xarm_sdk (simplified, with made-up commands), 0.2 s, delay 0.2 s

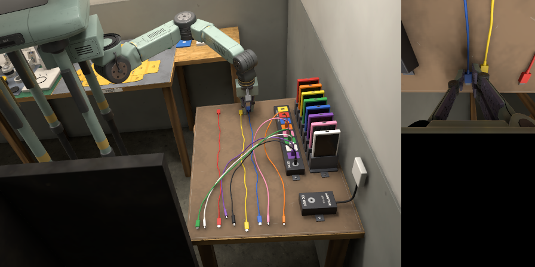R 716 -144 783, 4 14 -99, -97 26 0, 15. Base. Camera 403 -1226 1665, 7 75 -66, 97 -22 -15
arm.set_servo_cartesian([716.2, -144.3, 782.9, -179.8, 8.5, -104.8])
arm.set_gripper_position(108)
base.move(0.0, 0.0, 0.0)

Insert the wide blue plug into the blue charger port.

arm.set_servo_cartesian([717.5, -146.8, 793.9, -180.0, 5.5, -104.8])
arm.set_gripper_position(0)
base.move(0.0, -0.2, 0.0)
